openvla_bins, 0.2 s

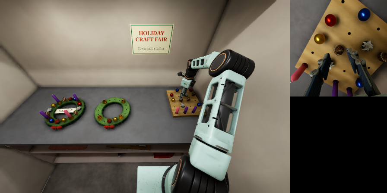R 310 -9 884, 0 70 72, 62 -56 55, 46. Base. Camera 726, 0 -70 -72

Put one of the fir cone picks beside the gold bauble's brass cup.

128 142 142 128 128 128 85 128 128 128
